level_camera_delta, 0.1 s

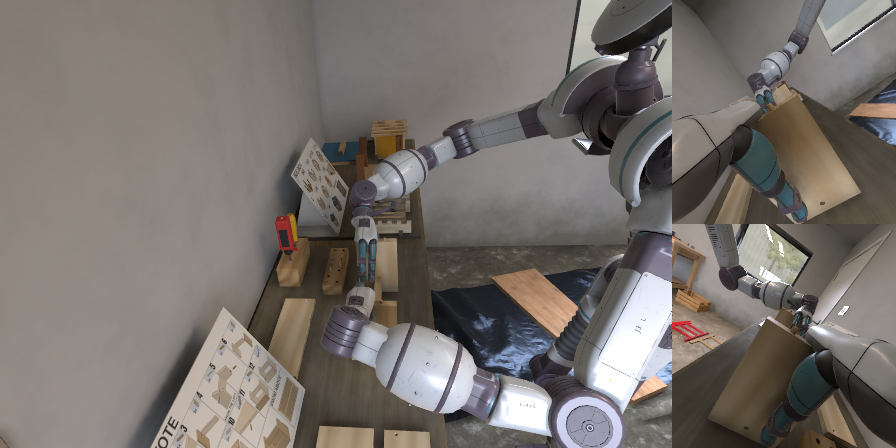R 30 773 1062, -3 91 -41, -11 -41 -91, 119, tips 22 -14 152, 30 128 154, 6 130 155. L 5 772 847, 4 91 41, -13 41 -90, 119, tips 21 14 152, 30 -130 154, 6 -131 155. Base. Camera 1704, -5 49 87, 100 9 0

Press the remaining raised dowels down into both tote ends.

R502522501492501502500t500500500i500502500m500500500 L498518499507500498499t500500500i499500500m500501499 B500500500
